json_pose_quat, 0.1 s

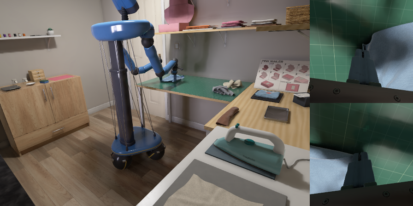R 580 -161 842, 7 3 -100, -89 -44 -8, 3. L 524 13 841, 8 -1 -100, 99 -9 8, 2. Base. Camera -1194 -1401 1380, 70 62 -36, 65 -76 -6
{"right": {"position": [0.580, -0.161, 0.842], "rotation": [0.032, -0.849, 0.527, -0.021], "gripper": 0.003}, "left": {"position": [0.524, 0.013, 0.841], "rotation": [0.027, 0.737, 0.675, 0.026], "gripper": 0.002}, "base": [0.000, 0.000, 0.000]}

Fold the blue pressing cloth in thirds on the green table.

{"right": {"position": [0.579, -0.161, 0.854], "rotation": [0.040, -0.844, 0.534, -0.026], "gripper": 0.005}, "left": {"position": [0.524, 0.014, 0.853], "rotation": [0.034, 0.737, 0.674, 0.033]}}
